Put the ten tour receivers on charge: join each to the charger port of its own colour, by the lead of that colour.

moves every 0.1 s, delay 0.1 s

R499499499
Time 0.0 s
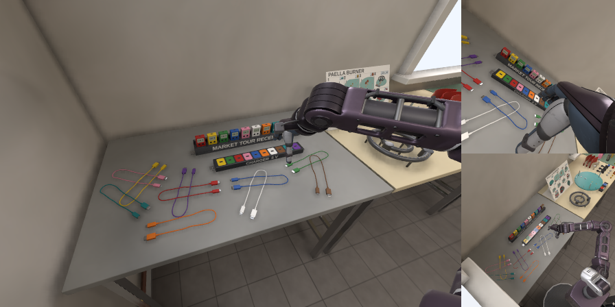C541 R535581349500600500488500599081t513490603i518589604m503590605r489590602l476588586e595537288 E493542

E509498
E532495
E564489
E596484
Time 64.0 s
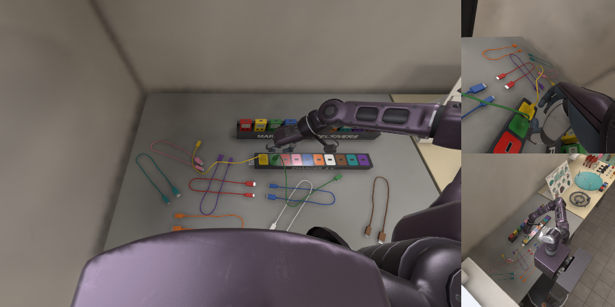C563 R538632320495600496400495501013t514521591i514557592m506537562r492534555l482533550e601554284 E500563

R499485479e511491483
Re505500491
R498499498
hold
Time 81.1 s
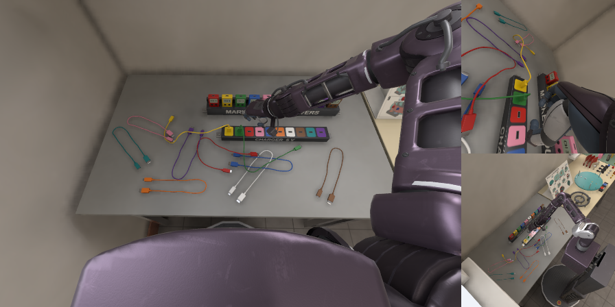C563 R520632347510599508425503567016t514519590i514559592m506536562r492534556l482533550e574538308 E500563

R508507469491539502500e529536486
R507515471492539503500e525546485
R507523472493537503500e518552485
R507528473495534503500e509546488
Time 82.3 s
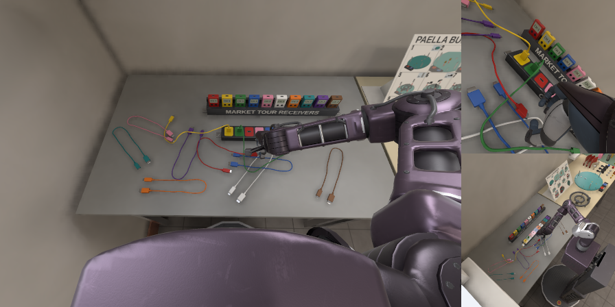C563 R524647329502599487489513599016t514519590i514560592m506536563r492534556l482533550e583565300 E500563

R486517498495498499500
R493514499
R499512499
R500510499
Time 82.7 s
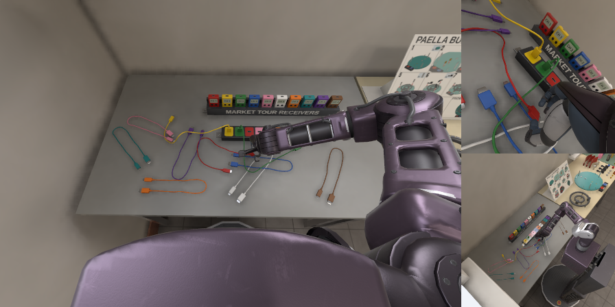C563 R520653328503598481487519597016t514519590i514560592m506536563r492534556l482533550e579568303 E500563

R500507500
hold
R499501500
R499500499
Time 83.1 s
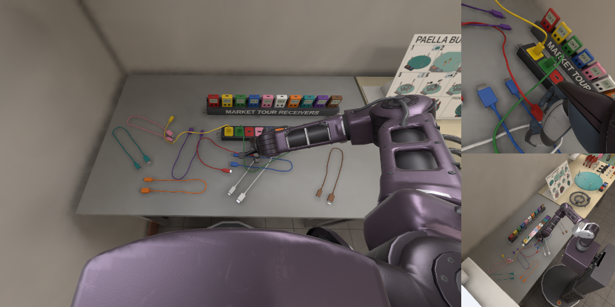C563 R520656328503598482487519597016t514519590i514560592m506536563r492534556l482533550e578570303 E500563

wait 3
Rt500505500i500495500
hold
Ri500495500
Ri501495500
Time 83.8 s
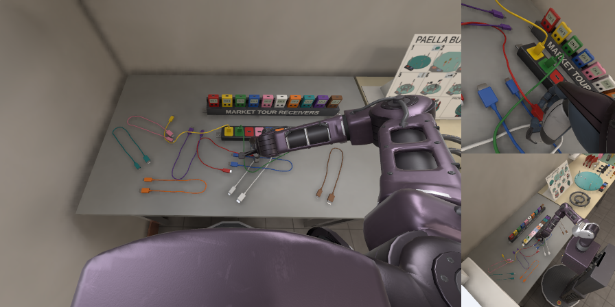C563 R520656328503598482487519597010t514523590i514555592m506536563r492534556l482533550e578570303 E500563

Ri501495500
Rt500498500i501495500
Rt500499500i500499500
Rt500502499i500498499m500500499r500500499l500500499
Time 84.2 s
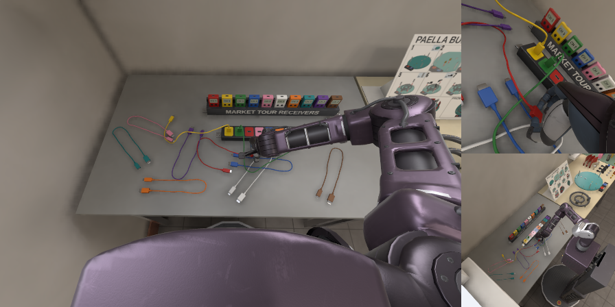C563 R520656328503598482487519597008t514523591i515551592m506536563r492534556l482533550e578570303 E500563

Rt501506497i501496497m500500497r500500497l500500498
Rt501507498i501495497l501500498
R499498500m500500497l501500498
R499494500t501506498i501493497m500500497r500500498l501500498
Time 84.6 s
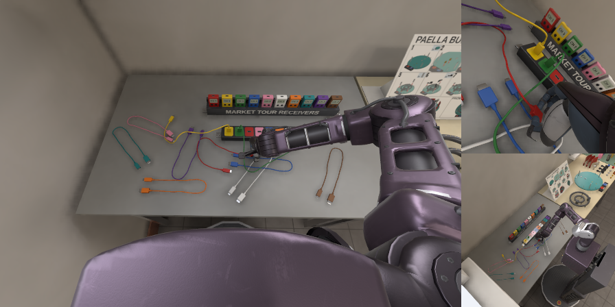C563 R520656328503598482487519597006t515525590i515551591m506537560r492534553l482533548e578570303 E500563

R499488499r500500498l500500498e502490502
R499483499m500500497r500500498l500500498
R499477499
R499472499m500500497r500500498l500500498
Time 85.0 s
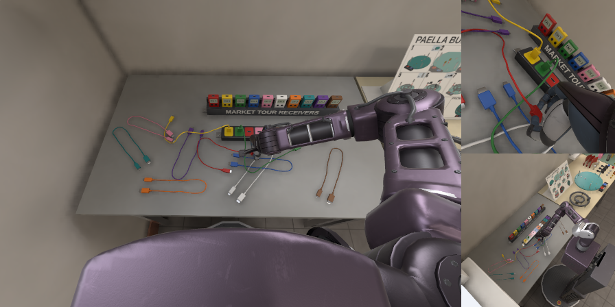C563 R520651328503598482487518597006t515525590i515550592m506537556r492533551l482533546e578567303 E500563

R499475500
hold
R499496499m500501498r500501498l500501499
hold
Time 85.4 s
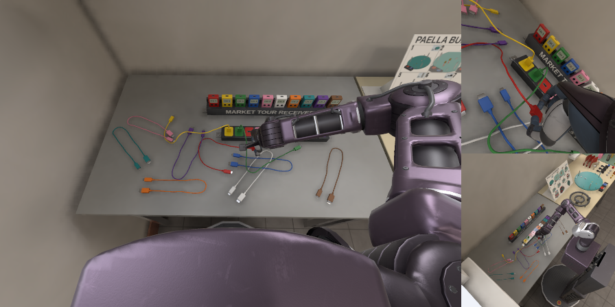C563 R520643329503598482487518597006t515525590i515550592m506537554r492533549l482533544e581562303 E500563

hold
hold
Rt500507498r499501499l500501499
R499496503500497500500t500509496i502491495
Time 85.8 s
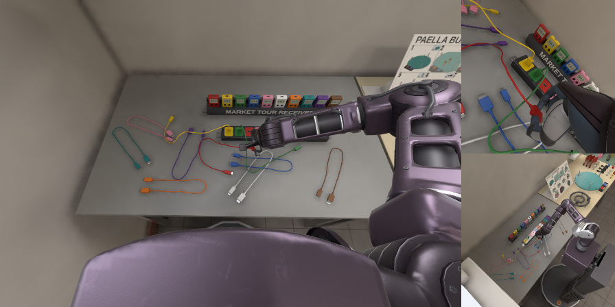C563 R520643328503598482487519597006t515525590i515550592m506538553r492534548l482534544e581562303 E500563

R498486510502490499500t500510496i502490495e500485503
R497477517504483498500i501489495r500501500e501475504
R496473521505475497500e500470504
R496474523506469497500t501511495
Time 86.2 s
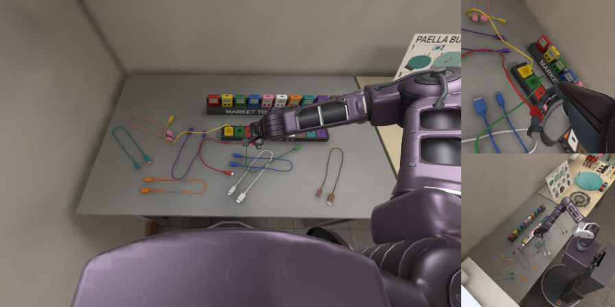C563 R520637333507599486472516595006t514525591i515550592m506538553r491535547l482535543e581557304 E500563

R496477523508467497500
R496481524508467498500e504485499
R496486525508467499500e502492497
R496493526508466500500e500498501
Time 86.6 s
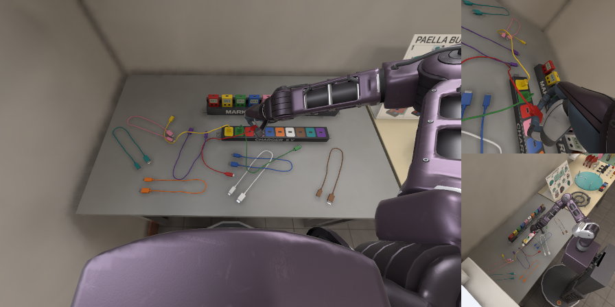C563 R519629343514599500434509575006t514525591i515550592m506538553r492536547l482535543e581548305 E500563

R496502525508466501500
R496510523508468501500
R497512520508474502500e491510505
R497512516507479502500e508537495
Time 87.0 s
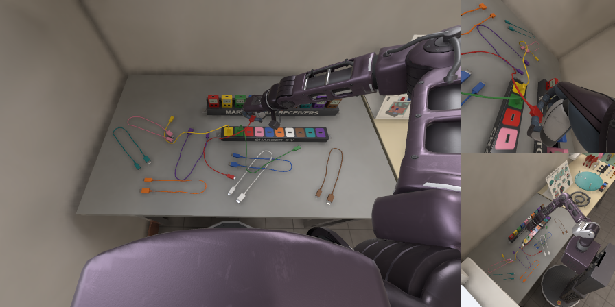C563 R517631354509598516408502540006t514525591i515550592m506538553r492536547l482535543e576544307 E500563

R499515510505481502500e516554488
R499520511505478503500e504555490
R498529513505476503500e492560491
R497530510504481503500e486549494
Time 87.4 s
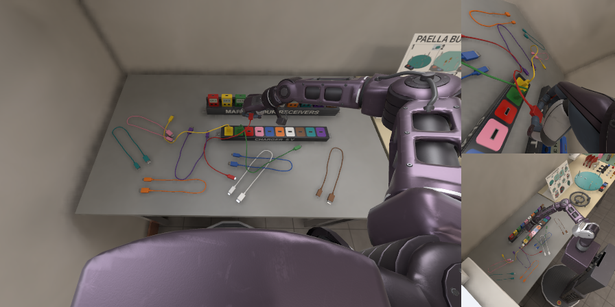C563 R516639360499597524400497509006t514525591i515550592m506538553r492536547l482535543e577566304 E500563

R498526504503490502500e488531496
R499515501
hold
hold
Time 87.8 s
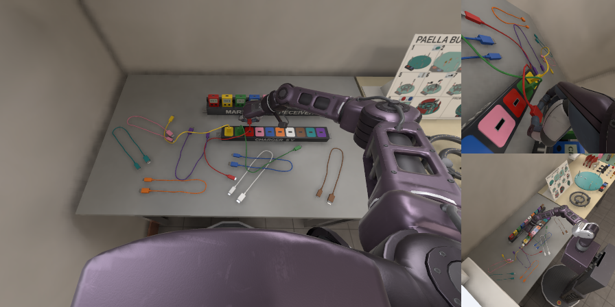C563 R516646361495596526400494500006t514525591i515550592m506538553r492536547l482535543e574574303 E500563

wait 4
R499499499
hold
R499499499
hold
R499499499
R499500499t500509496i502490494
R499504498t500507497i502492495
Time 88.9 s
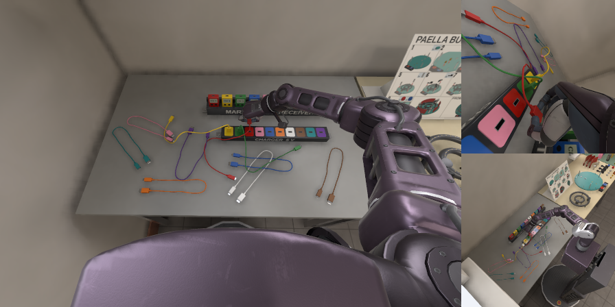C563 R516646361495596526400495500006t514525591i515550592m506538553r492536547l482535543e574574303 E500563

R499508497t500506498i502493496
R499508497t500505498
R499506498i501494497
R499506500t500504498i500495497
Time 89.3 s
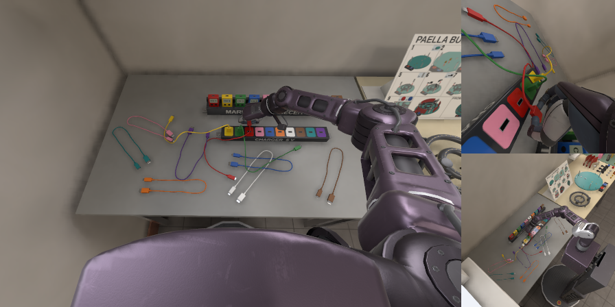C563 R516649361495596526400495500006t514525591i516550592m506538553r492536547l482535543e573576303 E500563

R499506501m500500501
R500506501r500500501l500500501
R499505499
R499505498t500503499i501495498m500500501
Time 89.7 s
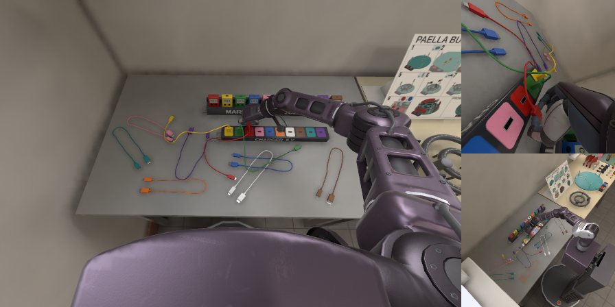C563 R516651361495596526400494500006t514525590i515551592m506538553r492536547l482535543e572578303 E500563

R499504498
R499503498m500500501r500500501l501499501
R499502497t501503499
Rm500500501
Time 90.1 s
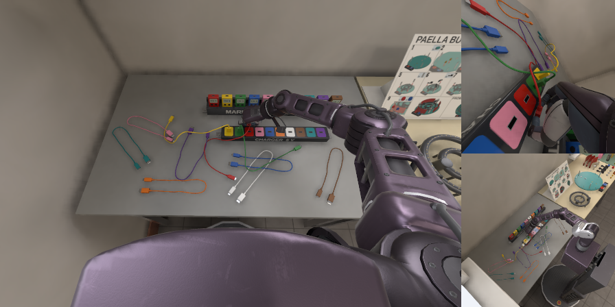C563 R516652361495596526400494500006t514525590i515551592m506538554r492536548l482535544e571579302 E500563

hold
hold
R499490498499500499500t501505498
R499479498496500499500t501507497i501492496
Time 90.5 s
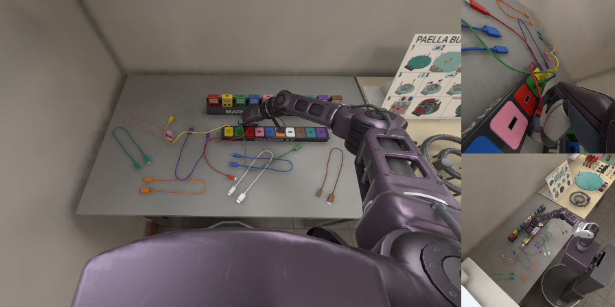C563 R516652361495596526400494500006t514525591i515551592m506538555r492536549l482534545e572579302 E500563

R499473492489500500500t502509496i502491495m500500499r500500499l500501499
R499476482480500500500t501508497m500500498r500500498
R499485472473500500500e497489506
R499494465469500500500l500500499e493495505
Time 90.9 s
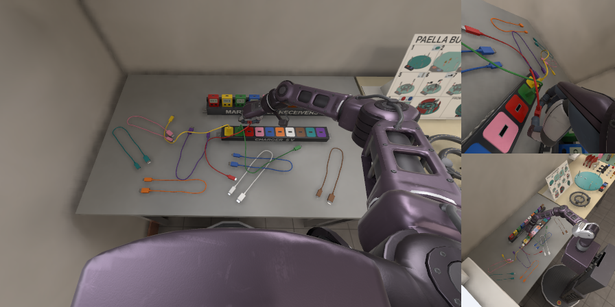C563 R516644358495599512400495501006t514525590i516550592m506538554r492536548l482535544e573573304 E500563

R499500463471500501500t502509496e494501503
R498505464475500501500i501491495
R498512475485500500500
R499517487
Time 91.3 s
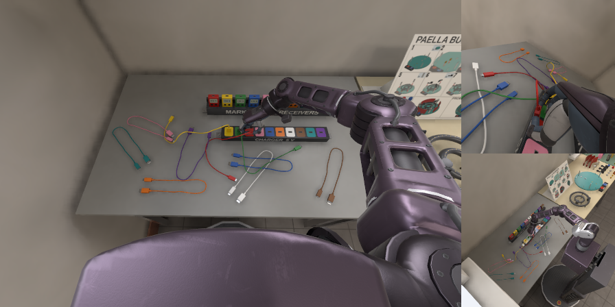C563 R516644343494596474400495503006t515525590i516550592m506538553r492536547l482535543e571573305 E500563

R499514498500499500500
R499507504503499500500
R499499507509500500500
R500496508514501499500
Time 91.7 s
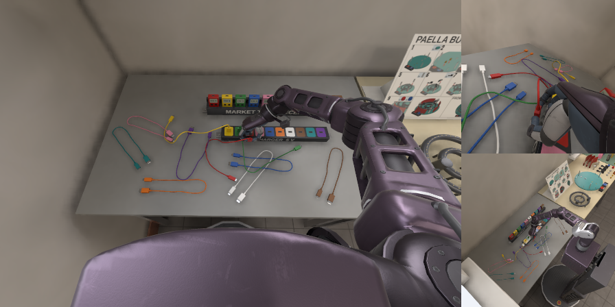C563 R516649340494595470400495503006t515525590i516550592m506538553r492536547l482535543e569577305 E500563

R500495508518500500500
R499496508520500500500
R499497507519500500500
R499499505516500500500e512492496
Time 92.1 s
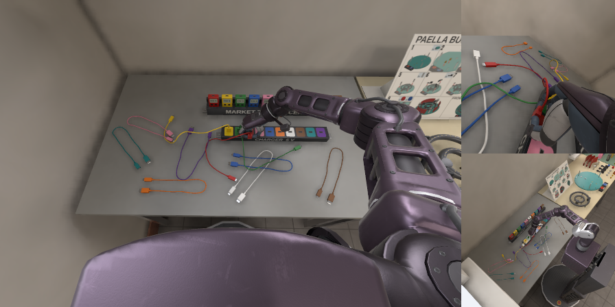C563 R516648345495600492400495502006t515525590i516550592m506538553r492536547l482535543e575575303 E500563

R499499502510500500500e507495498
hold
R499498498
R499497497
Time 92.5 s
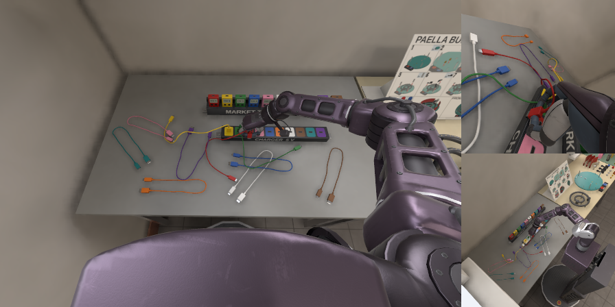C563 R516647346495600507400495501006t516525590i517550592m506538553r492536547l482535543e578573302 E500563

R499493497498500500500
R499491498496500500500
R499492499
hold
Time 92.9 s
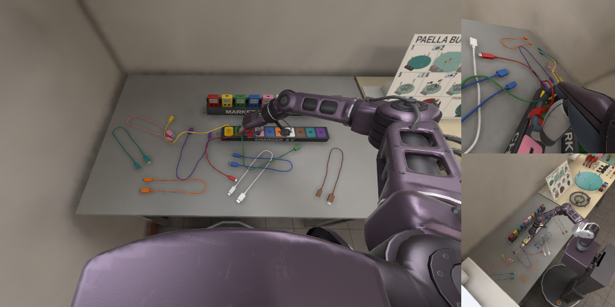C563 R516645346495600505400495501006t515525590i517550592m506538553r492536547l482535543e579571302 E500563

hold
hold
hold
hold
R499501499
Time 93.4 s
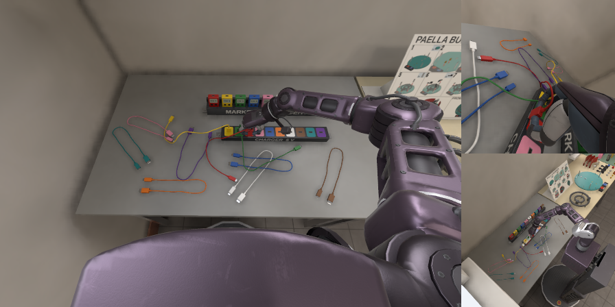C563 R516644345495600504400495501006t515525590i517550592m506538553r492536547l482535543e579571302 E500563

hold
hold
hold
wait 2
R500493510498500500500t501511495i501489494
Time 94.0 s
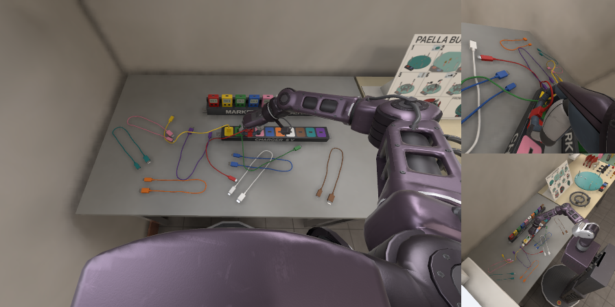C563 R516645345495600503400495501006t515525590i517550592m506538553r492536547l482535543e579571302 E500563

R500488520497500500500t501518491i502483490
R499492520497500500500t502520489i503481488
R499499512i502481487
R499502505t503521488i504480486
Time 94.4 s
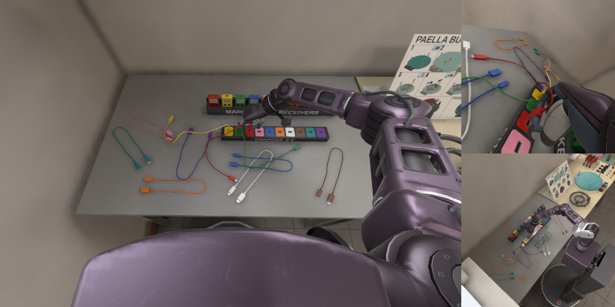C563 R516642351495600500400495501006t514525591i515550592m506538553r492536547l482535543e574572304 E500563

hold
hold
hold
hold
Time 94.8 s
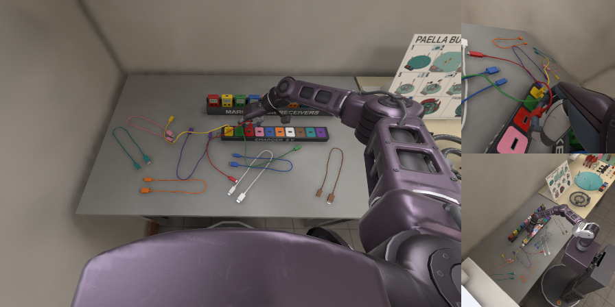C563 R516643352494600500400494501006t515525591i515550592m506538553r492536547l482535543e573572304 E500563

R498502501500497499500
R498505501500494499500
R498507500500494500500
R499506500500497500500
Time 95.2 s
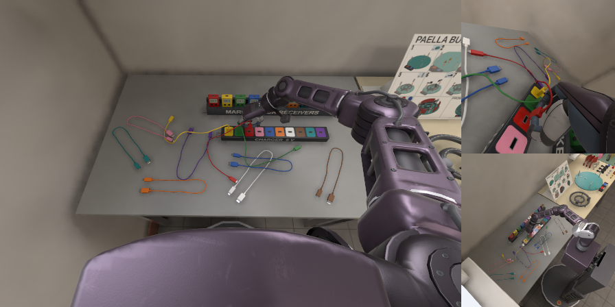C563 R516644353495600500400495498006t515525591i515550592m506538553r492536547l482535543e571573305 E500563

R499504499
R499503499
R499503499
R499503499
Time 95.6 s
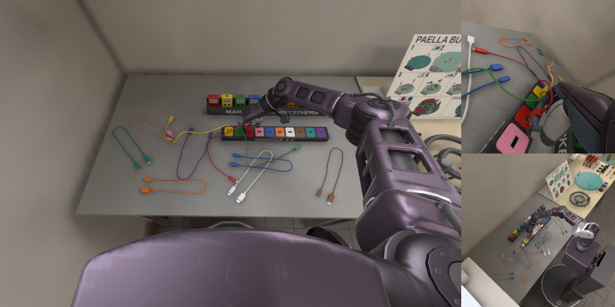C563 R516645353495600499400495495006t515525591i515550592m506538553r492536547l482535543e570575305 E500563

R500502500500498499500
R500502500500497499500
R500502499500499500500
R499501498500502500500
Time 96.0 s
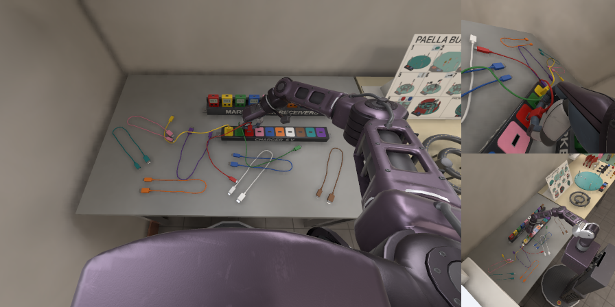C563 R516646353495600499400495493006t515525591i515550592m506538553r492536547l482535543e569575305 E500563

R498501497500504500500
R497501498500505499500
R496501500500502499500
R497501501500498500500
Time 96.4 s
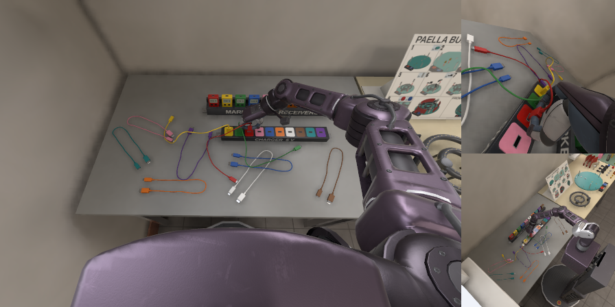C563 R516646353495600500400495497006t515525591i515550592m506538553r492536547l482535543e570575305 E500563

R498502501500497500500
R499502500
hold
R499503499
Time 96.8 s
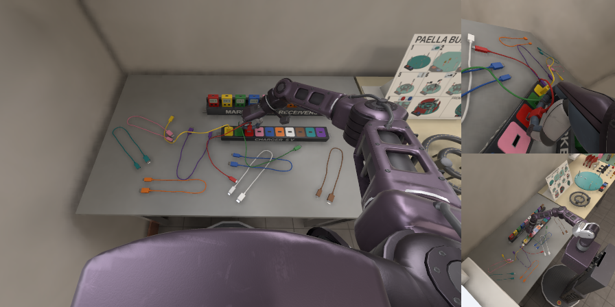C563 R516647353495600499400495495006t515525591i515549592m506538553r492536547l482535543e569575305 E500563

hold
R498504499
hold
hold
hold
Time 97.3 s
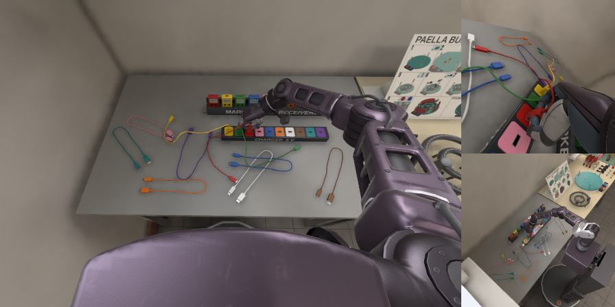C563 R516647353495600500400495495006t516525591i515549592m506538553r492536547l482535543e569576305 E500563

hold
R498504497t502525484i505478483e500498501
Rt503528481i506475480
R498505498500502499500t503529480i506475479
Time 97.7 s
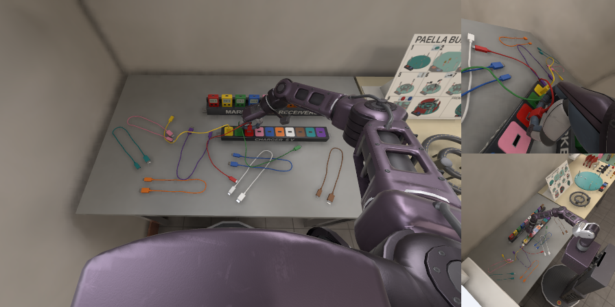C563 R516647353495600500400495495006t515525591i515550592m506538553r492536547l482535543e569575306 E500563

R498505499499503499500
R499506498499501499500i506475478
R499506497500497500500
R498507498500495500500
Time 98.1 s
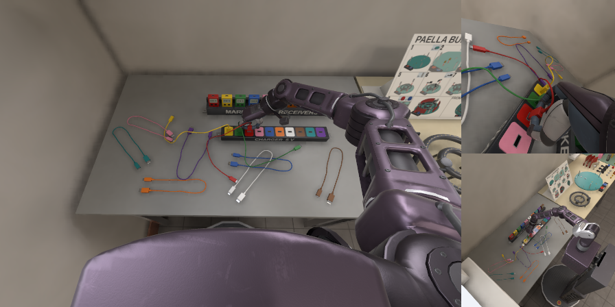C563 R516647353495600500400495498006t515525591i515550592m506538553r492536547l482535543e569575306 E500563

hold
R497507498
R497507497499501499500
R497507498499503499500
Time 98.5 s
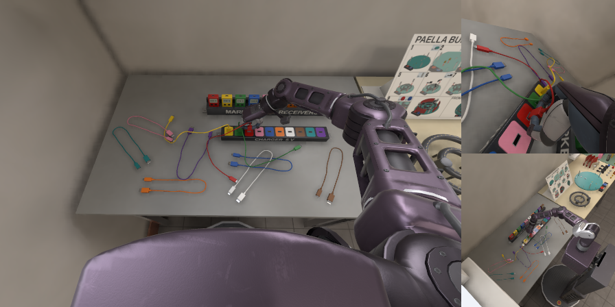C563 R516647354494600500400494494006t515525591i515550592m506538553r492536547l482535543e568575306 E500563

R498508499500504499500
R498508498500501499500
R498508498500498499500
hold
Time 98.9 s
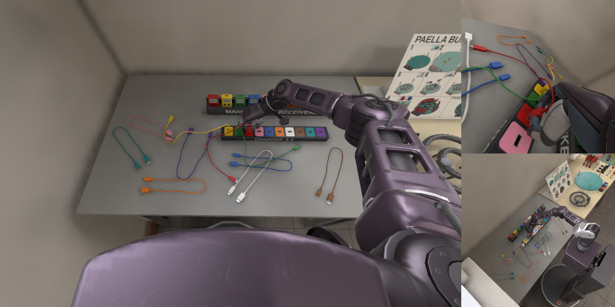C563 R516647354495600500400495497006t515525591i515550592m506538553r492536547l482535543e569575306 E500563

hold
hold
R497508496
hold
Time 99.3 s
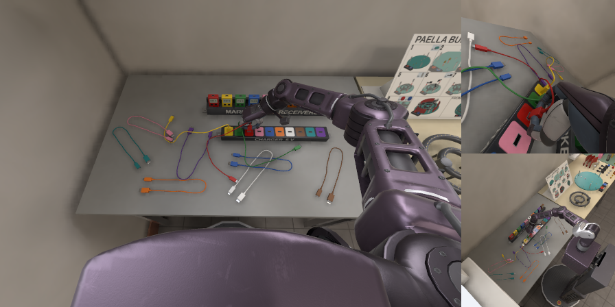C563 R516647354495600500400495496006t515525591i515550592m506538553r492536547l482535543e569575306 E500563

R497508497499502500500
R497508499499504500500
R498508498499501499500
R498509497499496499500
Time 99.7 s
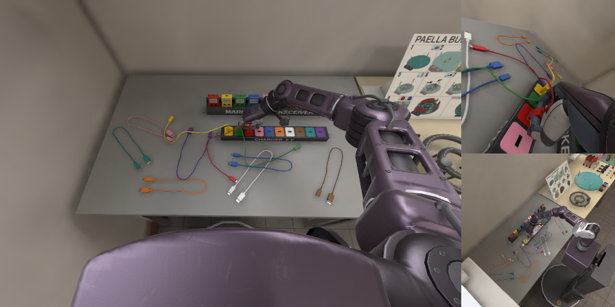C563 R516647354494600500400494499006t515525591i515550592m506538553r492536547l482535543e570575306 E500563

R498509498499493499500
R497509499499494499500
R496509497500498498500
R496509496500503499500
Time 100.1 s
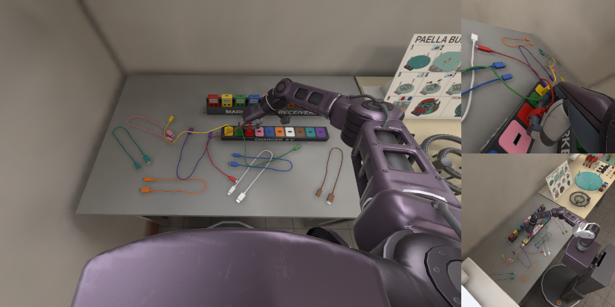C563 R516647354494600499400494492006t516525591i515550592m506538553r492536547l482535543e568576306 E500563

R497509497499505499500
R497509499499505499500
R497509499499501499500
R497509498499498499500
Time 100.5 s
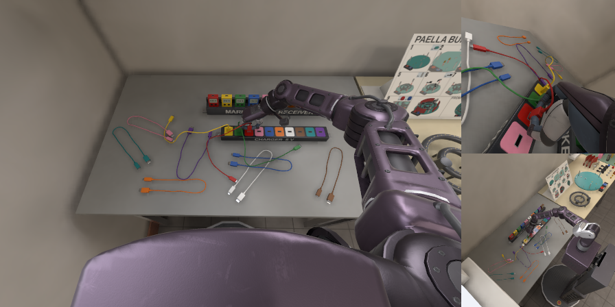C563 R516647354494600500400494498006t515525591i515550592m506538553r492536547l482535543e569576306 E500563

R497509497499497499500
hold
hold
R497506498
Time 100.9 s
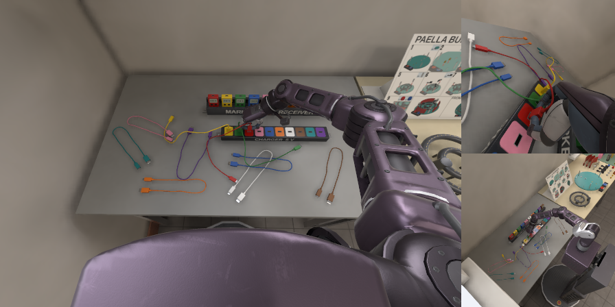C563 R516647353494600500400494496006t515525591i515550592m506538553r492536547l482535543e569576305 E500563

R497504498
R497502498
R498501499
hold
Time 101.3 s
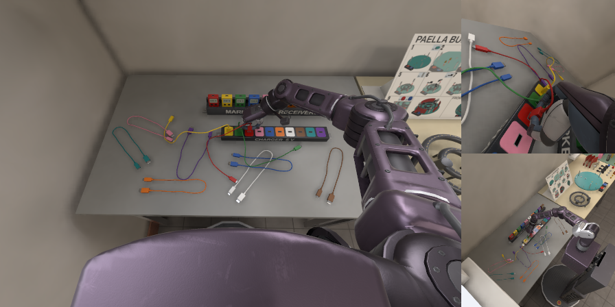C563 R516647353494600499400494496006t515525591i515550592m506538553r492536547l482535543e569576305 E500563

hold
Ri506474479r500501500
Rt502522486i504480486m500500502r500500501l500500501
Rt500509495i501494495m500499506r500499503l500499502
Rt499498499i499506499m500500507r500499505l501498506
Rt499497499i499507499r500499504l500499504
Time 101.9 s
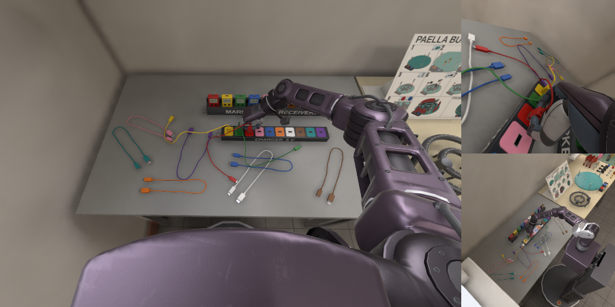C563 R516647353495600499400494496006t515525591i515550592m506537555r492535548l482534544e569576305 E500563

R497500499t499496500i499508500m499500504
R496500499500500499500t499497500i499508501r500500502l500500501
Rt500499500i499509501l500500501
Rm500500501r500500502l500500501
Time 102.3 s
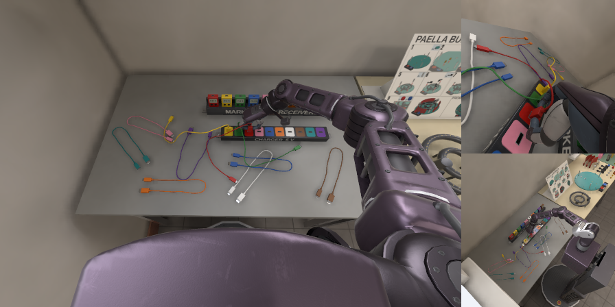C563 R516647353495600499400495495011t514521591i515553590m505537562r492534553l482533548e569576305 E500563

R496499499t500501500i498509502l500500501
Ri498510502
Ri498510503r500499501l501500501
R496499500
